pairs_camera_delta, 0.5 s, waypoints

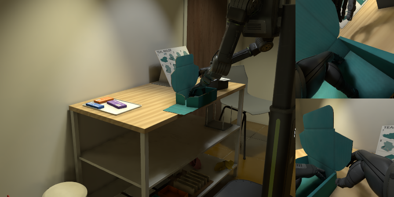R 350 -129 2014, -42 84 -34, -89 -32 32, 44, tips 13 11 104, 18 67 105, 4 68 105, -10 68 102, -23 69 92. L 327 -5 1928, -1 96 29, 65 23 -72, 81, tips 13 9 103, 18 -89 104, 3 -89 106, -10 -90 102, -24 -88 86. Base. Camera 1339, -1 -96 -27

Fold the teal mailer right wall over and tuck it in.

R: position x=+12 y=+9 z=-57 rotation rx=-1.3 ry=+5.7 rz=+1.9 grip=-1 thumb thumb_x=+1 thumb_y=+1 thumb_z=+0 index index_x=-1 index_y=+0 index_z=+0 middle middle_x=+0 middle_y=+0 middle_z=+0 ring ring_x=+0 ring_y=+0 ring_z=+0 little little_x=+0 little_y=+0 little_z=+0 | L: position x=+1 y=+11 z=-1 rotation rx=-1.6 ry=+0.4 rz=-1.4 grip=-11 thumb thumb_x=-1 thumb_y=-3 thumb_z=+1 index index_x=+0 index_y=+0 index_z=+0 middle middle_x=+0 middle_y=+13 middle_z=+2 ring ring_x=+0 ring_y=-1 ring_z=+0 little little_x=+0 little_y=+0 little_z=+0 | base forward=+0 left=+0 turn_left=+0.0
